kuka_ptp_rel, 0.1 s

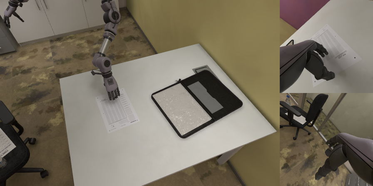R joints 5 15 98 14 -65 2, 512 -355 934, 0 0 -100, 100 0 0, 96, tips 15 -12 123, 26 105 124, 5 106 125, -16 106 122, -40 102 103. L joints 2 36 53 13 -46 64, 345 672 803, -5 -14 -99, -33 -93 14, 66, tips 15 -7 124, 24 -87 126, 5 -88 125, -14 -87 122, -36 -87 109. Torso joints 600. Base. Camera 720 1375 1811, -41 -45 -79, -73 68 -1

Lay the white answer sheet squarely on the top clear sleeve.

L: PTP_REL {A1 0.28, A2 -0.25, A3 -0.77, A4 -0.20, A5 0.53, A6 -0.13}
